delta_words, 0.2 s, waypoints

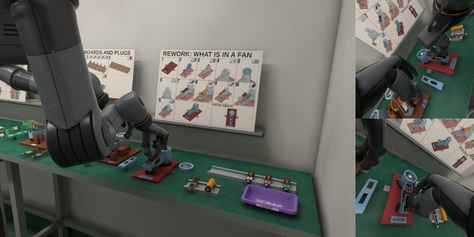R -76 337 848, 0 100 0, 71 0 70, 8, tips 16 29 123, 25 63 124, 6 44 66, -13 41 58. L -211 289 914, 0 100 0, -86 0 -52, 36, tips 16 -20 124, 26 -73 125, 6 -73 124, -13 -40 66. Base. Camera 418, 1 23 97, 100 -2 0

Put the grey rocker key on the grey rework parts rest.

R right 2 up 15 near 2 ccw 1 close 8t502510498i499491497m500501498r500501498 L open 1t500501500i500500500m500500500r500500499 B500500500
